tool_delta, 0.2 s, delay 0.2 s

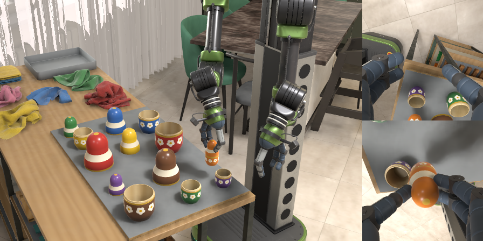R 109 830 1375, 0 100 3, -50 -3 87, 25, tips 0 -20 144, 12 22 146, -12 22 146. L 271 803 1198, 0 100 0, -74 0 -68, 50, tips 0 35 146, 12 -33 147, -12 -33 147. Base. Camera 977, 0 47 88, 100 0 0

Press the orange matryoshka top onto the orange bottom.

R487447499500500492485t500515495i500486495m500485495 L500500500500500500501t500500500i500500500m500499500 B500500500
